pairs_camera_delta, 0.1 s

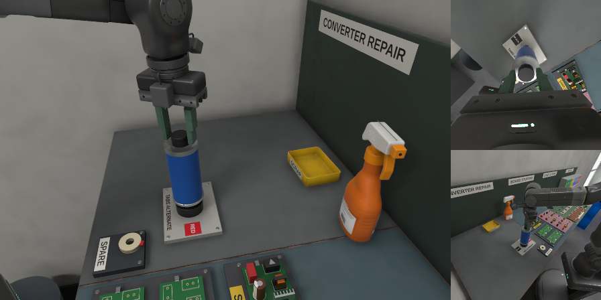R -88 -30 571, 4 83 56, 94 16 -30, 43. Base. Camera 1434, -4 -83 -56

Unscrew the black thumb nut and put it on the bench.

position x=+0 y=+0 z=+0 rotation rx=+0.3 ry=+8.8 rz=+6.1 grip=-40 | base forward=+0 left=+0 turn_left=+0.0
